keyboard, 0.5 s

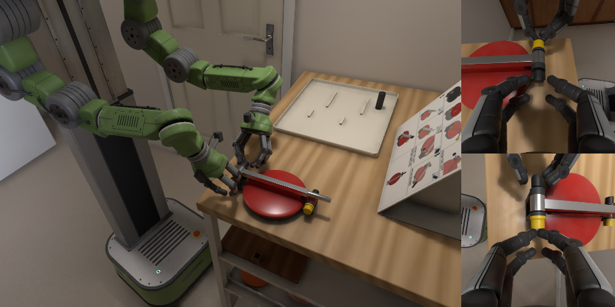R -48 611 591, 40 91 13, 84 -30 -45, 0, tips 19 -8 146, 18 6 147, -18 13 146, -18 -11 146. L 11 620 695, -27 73 -63, -87 10 49, 26, tips 19 22 146, 18 -21 146, -18 -21 146, -18 21 146. Base. Camera 671, -5 64 77, 100 7 0

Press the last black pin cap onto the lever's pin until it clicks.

R> thumb 0 37 -29 index 0 -50 -48 middle 0 -52 -42 ring 0 51 -43 L> d7 w12 x1
